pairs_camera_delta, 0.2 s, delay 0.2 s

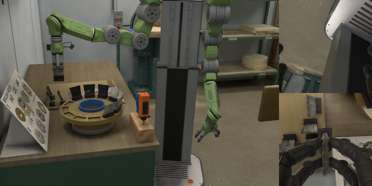R -443 -133 1637, -3 93 36, 22 36 -91, 2, tips 18 -8 146, 18 9 146, -18 9 146, -18 -9 145. L 448 275 1975, 4 59 81, -93 31 -18, 126, tips 18 74 147, 18 -74 147, -18 -74 147, -18 74 147. Base. Camera 1577, 2 -93 -37

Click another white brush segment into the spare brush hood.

R: position x=+39 y=+21 z=-86 rotation rx=+0.6 ry=-29.5 rz=-17.5 grip=-1 thumb thumb_x=+0 thumb_y=+29 thumb_z=-19 index index_x=+0 index_y=-42 index_z=-32 middle middle_x=+0 middle_y=-40 middle_z=-30 ring ring_x=+0 ring_y=+38 ring_z=-27 | L: position x=+0 y=+0 z=+0 | base forward=+0 left=+0 turn_left=+0.0
